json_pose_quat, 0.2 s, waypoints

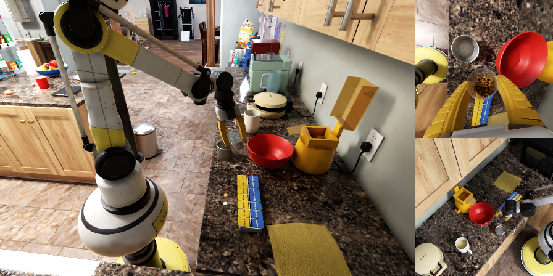R 433 226 139, 27 -6 -96, 91 34 24, 55. Camera 400 -488 627, -10 83 -55, 99 11 -1
{"arm": {"position": [0.433, 0.226, 0.139], "rotation": [0.129, 0.571, 0.809, 0.057], "gripper": 0.055}}

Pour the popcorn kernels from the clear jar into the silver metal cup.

{"arm": {"position": [0.433, 0.226, 0.140], "rotation": [0.124, 0.574, 0.807, 0.059], "gripper": 0.045}}
